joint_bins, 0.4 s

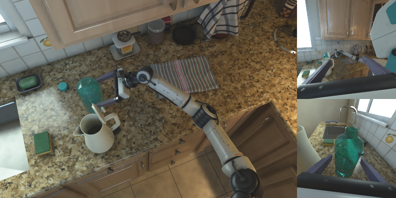R joints 58 48 -29 59 -92 58 -40, 724 -406 131, 76 41 -50, 48 -88 0, 116. L joints 63 35 9 142 -74 80 38, 269 74 431, 29 -95 -10, -93 -30 19, 128. Torso joints 372. Camera 309 -11 1149, 16 -41 -90, -92 -39 1

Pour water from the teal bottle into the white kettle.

140 109 122 99 124 122 114 231 128 128 128 128 128 128 128 255 128
